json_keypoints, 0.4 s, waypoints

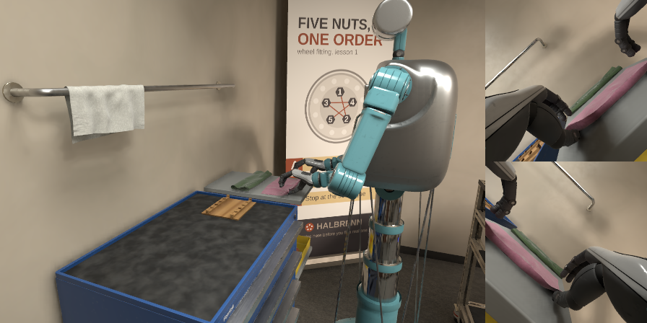R 412 -160 988, 67 8 -74, 74 9 67, 29, tips 15 25 124, 21 69 125, 4 69 125. L 401 43 988, 67 -1 -75, -75 2 -67, 30, tips 15 -25 124, 21 -69 125, 4 -70 125. Base. Camera -36 1286 1439, 45 -86 -24, -89 -46 -1
{"right": {"points": [331.6, -169.1, 1077.1, 393.3, -161.8, 971.5, 429.8, -157.5, 1004.7], "thumb": [15.3, 24.7, 124.3], "index": [21.0, 69.2, 125.2], "middle": [4.1, 69.2, 124.8]}, "left": {"points": [320.8, 44.9, 1077.4, 382.3, 43.8, 971.4, 419.2, 42.7, 1004.4], "thumb": [15.2, -24.9, 124.1], "index": [21.0, -69.3, 125.4], "middle": [4.0, -69.6, 125.0]}, "base": [0.0, 0.0, 0.000]}

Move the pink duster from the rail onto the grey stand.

{"right": {"points": [330.7, -169.1, 1078.9, 390.5, -162.0, 971.7, 430.2, -157.4, 1007.6], "thumb": [15.2, 20.5, 124.9], "index": [21.0, 69.1, 125.3], "middle": [4.2, 70.2, 124.7]}, "left": {"points": [319.8, 44.8, 1079.2, 380.4, 43.7, 972.3, 419.2, 42.7, 1007.0], "thumb": [15.2, -21.8, 124.1], "index": [20.9, -69.3, 125.4], "middle": [4.0, -70.2, 124.9]}, "base": [0.0, 0.2, 0.000]}
